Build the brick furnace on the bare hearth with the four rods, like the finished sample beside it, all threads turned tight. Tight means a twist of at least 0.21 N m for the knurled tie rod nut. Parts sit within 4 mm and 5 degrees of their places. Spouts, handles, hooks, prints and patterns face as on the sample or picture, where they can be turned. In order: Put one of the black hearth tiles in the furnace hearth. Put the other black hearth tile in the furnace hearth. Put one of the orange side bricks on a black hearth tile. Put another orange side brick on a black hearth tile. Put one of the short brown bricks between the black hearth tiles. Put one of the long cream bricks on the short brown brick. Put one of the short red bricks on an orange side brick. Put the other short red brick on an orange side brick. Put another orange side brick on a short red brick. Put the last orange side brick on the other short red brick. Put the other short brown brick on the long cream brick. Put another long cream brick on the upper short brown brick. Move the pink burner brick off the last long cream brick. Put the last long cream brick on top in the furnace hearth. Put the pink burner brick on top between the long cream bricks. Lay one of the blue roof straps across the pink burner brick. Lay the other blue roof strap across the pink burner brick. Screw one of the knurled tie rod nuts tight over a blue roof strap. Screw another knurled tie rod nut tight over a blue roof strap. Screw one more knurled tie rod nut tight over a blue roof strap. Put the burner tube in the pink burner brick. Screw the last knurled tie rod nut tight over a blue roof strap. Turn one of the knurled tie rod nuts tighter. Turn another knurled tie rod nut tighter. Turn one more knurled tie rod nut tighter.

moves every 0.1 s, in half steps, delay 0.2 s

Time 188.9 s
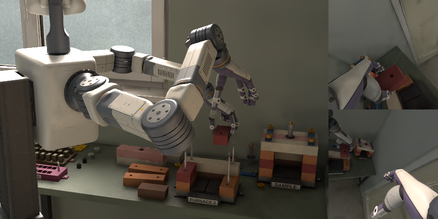C517 R550601589500600500585500552096t515488623i521606624m504606625r487607622l472604602e504591506 L559659684500600500403500525047t515484624i523422625m506422625r490457556l478458551e462599725

L503514502e504506493
hold
hold
L500498500500502500500
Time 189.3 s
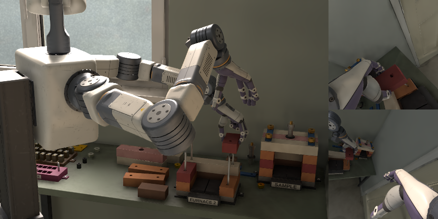C517 R550601589500600500585500552096t515488623i521606624m504606625r487607622l472604602e504591506 L566664682500600500404500527047t515484624i523422625m506422625r490457556l478458551e467603718

L500500500
hold
hold
L497504501499500502500
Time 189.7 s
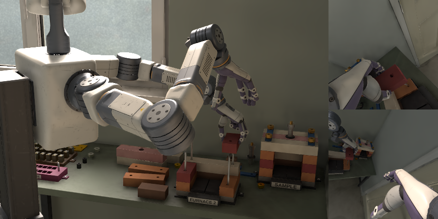C517 R550601589500600500585500552096t515488623i521606624m504606625r487607622l472604602e504591506 L566664682500600500404500528047t515484624i523422625m506422625r490457556l478458551e467603718

L497510501
L498514499499500502500
L501516498
L500522500
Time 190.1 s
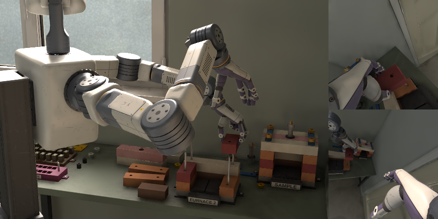C517 R550601589500600500585500552096t515488623i521606624m504606625r487607622l472604602e504591506 L565666682499600500404499528047t515484624i523422625m506422625r490457556l478458551e467604718

L500530500
L500548500
L499566497
L499576497
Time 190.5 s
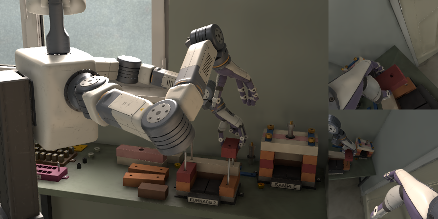C517 R550601589500600500585500552096t515488623i521606624m504606625r487607622l472604602e504591506 L565669682499600500404499528047t515484624i523422625m506422625r490457556l478458551e467607717

L499576497e503540478
L500576500e502538475
L500574500e503540471
L500560500e500536474
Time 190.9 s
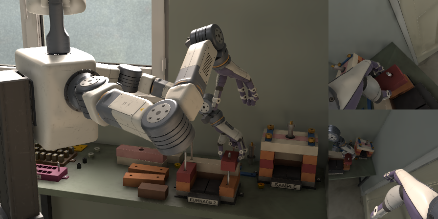C517 R550601589500600500585500552096t515488623i521606624m504606625r487607622l472604602e504591506 L565684681499600500404499528047t515484624i523422625m506422625r490457556l478458551e467615713

L498542499e503526481
L500528500e500520486
L500520500e498518489
L500510500
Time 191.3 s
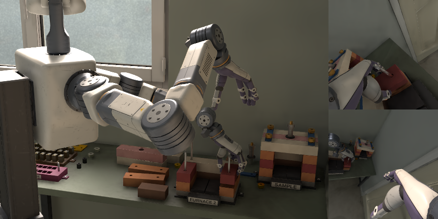C517 R550601589500600500585500552096t515488623i521606624m504606625r487607622l472604602e504591506 L565697681499600499404499528047t515484624i523422625m506422625r490457556l478458551e468622708

hold
hold
Lt502468491i499516497m500516496
Lt500489498i500506499m500506499
Lt500501500i500499500m500499500
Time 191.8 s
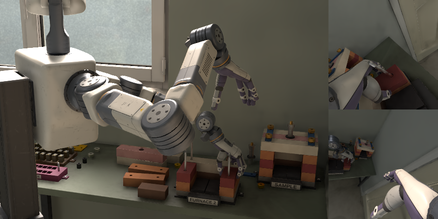C517 R550601589500600500585500552096t515488623i521606624m504606625r487607622l472604602e504591506 L565699681499600500404499528048t515484624i523422625m506422625r490457556l478458551e467624707

Lt500503500i500497500m500497500
Lt500504500i500495500m500495500
Lt500511500i500488500m500488500r500502504l500502504
Lt500509500i500492500m500492500l500501503
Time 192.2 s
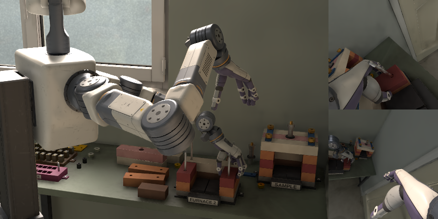C517 R550601589500600500585500552096t515488623i521606624m504606625r487607622l472604602e504591506 L565699681499600500404499528053t515488624i524419625m506419625r490457556l478458551e467624707

Lt500504500i500498500m500497500r500502507l501502506
Lt500499500i500502500m500502500r500500504l500501503
L500498500t500498500r500500504l500500503
L500494500l500500502
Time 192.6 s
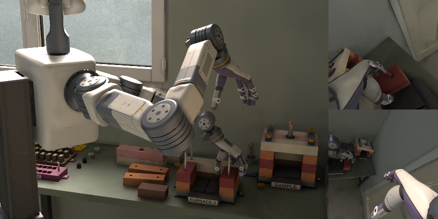C517 R550601589500600500585500552096t515488623i521606624m504606625r487607622l472604602e504591506 L565699682499600500404499528070t515496624i524411625m506411625r490459560l478460554e467624707

L500476500t500499500r500500502
L500456500r500500502
L500426500l501500501
L496404502r500501501
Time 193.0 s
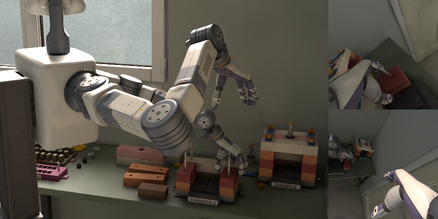C517 R550601589500600500585500552096t515488623i521606624m504606625r487607622l472604602e504591506 L565698681499600500404499528067t515494624i524412625m506413625r490459564l478460558e467623708

L484392506500508500500e487436553
L467392510499516502500l500501501e477438561
L447400515499526502500e464446570
L432408520499534502500
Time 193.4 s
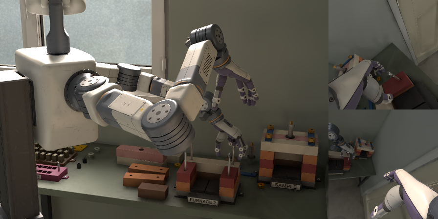C517 R550601589500600500585500552096t515488623i521606624m504606625r487607622l472604602e504591506 L564678682499600500405500531067t515494624i524412625m506413625r490460566l479460559e466613716

L424424524500538500500
L421440525500540500500
L420462524499540502500
L420482524499540502500
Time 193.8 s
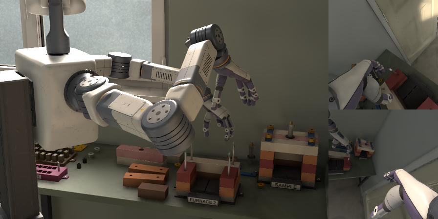C517 R550601589500600500585500552096t515488623i521606624m504606625r487607622l472604602e504591506 L550660686500600500414500552066t515494624i524412625m506413625r490460566l479461560e457605730

L420504524499542502500
L421518525499542502500
L421524525499540502500e449518531
L421524525499540502500e448518528
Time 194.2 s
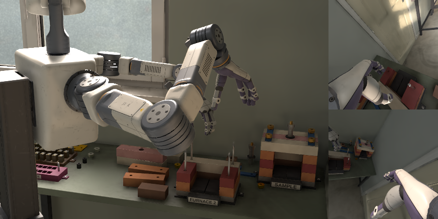C517 R550601589500600500585500552096t515488623i521606624m504606625r487607622l472604602e504591506 L534657691500600501432499573066t515494624i524412625m506413625r490460566l479461560e446605740

L421524525499540502500e450516525
L420526524499540502500e451514523
L420528524500540500500
L423534523500538500500
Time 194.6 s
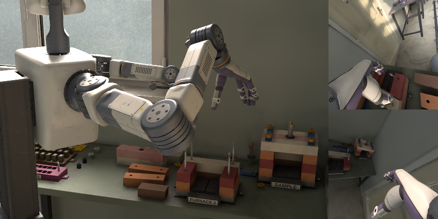C517 R550601589500600500585500552096t515488623i521606624m504606625r487607622l472604602e504591506 L518662696500600500455500589066t515494624i524412625m506413625r490460566l479461560e435609746

L423546523499538502500
L421560525499540502500
L427574524500538500500
L434586521500534500500
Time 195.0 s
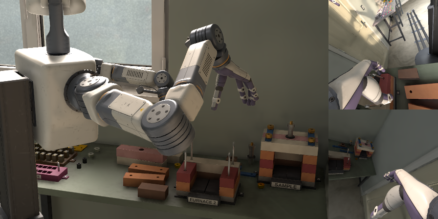C517 R550601589500600500585500552096t515488623i521606624m504606625r487607622l472604602e504591506 L504668700500600500477500597066t515494624i524412625m506413625r490460566l479461560e426612749

L440596518500530500500e478532497
L445602519500528500500e482532495
L449600516500526500500e487534491
L452594514502524501500e490536489
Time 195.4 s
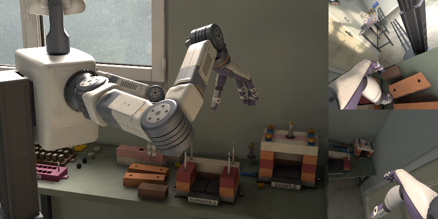C517 R550601589500600500585500552096t515488623i521606624m504606625r487607622l472604602e504591506 L489687705501600500503500600066t515494624i524412625m506413625r490460566l479461560e419619750

L467574510502516501500e497526491
L483552503500508500500
L497524501
L500508500
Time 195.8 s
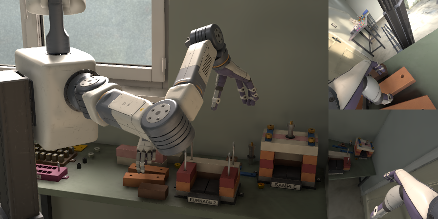C517 R550601589500600500585500552096t515488623i521606624m504606625r487607622l472604602e504591506 L481704707500600500517500598066t515494624i524412625m506413625r490460566l479461560e417626748

L500500500
hold
hold
L500514500500498500500t500497500i500501500m500502500
L500528500500496500500t501489500i500505500m500506499r500500498l500499498
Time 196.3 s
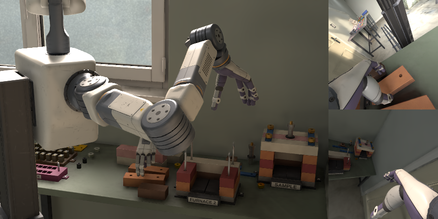C517 R550601589500600500585500552096t515488623i521606624m504606625r487607622l472604602e504591506 L481707707500600500518500598066t515494624i524412625m506413625r490460566l479461560e417627747

L500536500501496503500t500496500i500502500m500502500r499500500l500499500
L500532500t500501500r500500501
L500530500500498500500r500500501
L500528500
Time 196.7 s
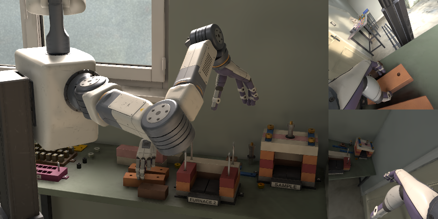C517 R550601589500600500585500552096t515488623i521606624m504606625r487607622l472604602e504591506 L481711707500600500516500599056t516487625i524416625m506417625r490460565l478461559e417629746

L500516500
L500506500l501501500
hold
hold
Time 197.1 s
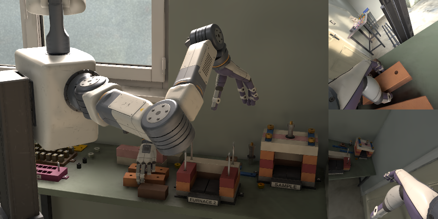C517 R550601589500600500585500552096t515488623i521606624m504606625r487607622l472604602e504591506 L481716707500600500515500599061t515491625i524415625m506415625r490460566l478460560e418632745

hold
Lt500495500i500505500m500505500
hold
Li500505500m500505500
Lt500496500i500505500m500505500
Lt500496500i500501500m500500499
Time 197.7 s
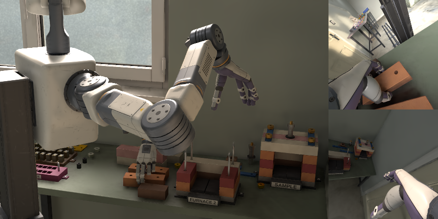C517 R550601589500600500585500552096t515488623i521606624m504606625r487607622l472604602e504591506 L481716707500600500515500599053t515487625i524419625m506419625r490460566l479461560e418632745

Lt500494499i500503499m500503499
Lt501478496i499510498m500510497r500500498l500499498
Lt503464490i498518497m499518495r500500497l500500497
L501488498t504460488i498521496m499520494r500500497
L501468498t504460487i498522496m499522494r500500497l501500497
L509442497500496500500r500500497
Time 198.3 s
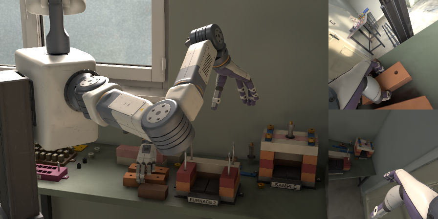C517 R550601589500600500585500552096t515488623i521606624m504606625r487607622l472604602e504591506 L481716707500600500515500599048t515484624i524421625m506421625r490460564l479461558e418632745

L519420496500490500500r500500497l501499498e498462518
L530404494500486500500r500500497l500500498e502456518
L539394492500482500500e505452518
L543388490500480500500r500499497l500500498
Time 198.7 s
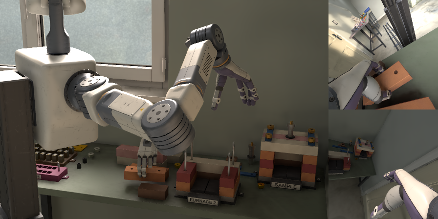C517 R550601589500600500585500552096t515488623i521606624m504606625r487607622l472604602e504591506 L483707707499600500512500599048t515484624i523421625m506422625r490460561l479461555e417628747

L545388489500478500500
L549390487500476500500
L556396484500472500500r499499499l500499499
L565404481500468500500e534462499
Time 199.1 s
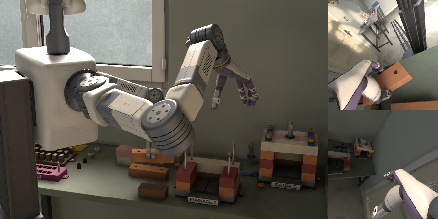C517 R550601589500600500585500552096t515488623i521606624m504606625r487607622l472604602e504591506 L491685705500600500499500600048t516484624i523421625m506422625r490459558l479460552e418619750

L575414480498464499500e542464494
L582430480498462499500t502460486r500498499l500499499e544466491
L582448480500460500500
L582464480500460500500
